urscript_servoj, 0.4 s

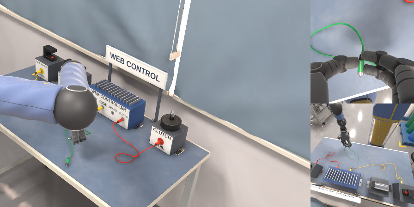R joints 101 63 -115 124 -66 -12 -101, 647 -352 895, 20 7 -98, -35 -93 -14, 4, tips 0 -17 160, 15 8 162, -15 12 160. Torso joints 716. Camera -153 -1418 1925, 66 54 -52, 69 -71 13
servoj([1.7669, 1.0962, -2.0029, 2.1637, -1.1456, -0.2127, -1.7563])
rq_move(248)
set_thumb([0.000, -0.017, 0.160])
set_index([0.015, 0.008, 0.162])
set_middle([-0.015, 0.012, 0.160])
set_torso([0.716])

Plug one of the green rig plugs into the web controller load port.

servoj([1.7093, 0.9954, -1.9634, 2.1806, -1.0877, -0.4058, -1.0028])
rq_move(255)
set_thumb([0.000, -0.002, 0.151])
set_index([0.015, -0.006, 0.154])
set_middle([-0.015, 0.000, 0.154])
set_torso([0.717])
